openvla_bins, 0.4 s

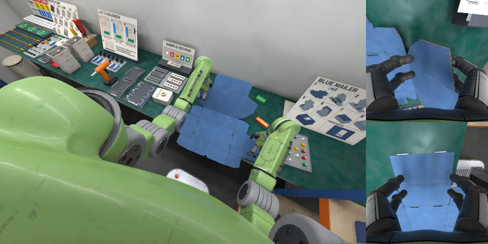R 417 145 725, -1 47 88, -42 80 -43, 92, tips 18 -54 147, 18 54 146, -18 55 147, -18 -54 147. L 152 -188 838, 20 37 91, 42 -87 26, 48, tips 18 32 131, 18 -32 131, -18 -32 131, -18 32 131. Base. Camera 760, 0 -47 -88

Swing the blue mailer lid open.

145 141 148 130 129 128 186 128 128 128 128 128 128 128 128 128 128 128 128 128 128 128 128 128 128 97 128 128 128 128 128 128 128 128 128 128 128 128 128 128 128
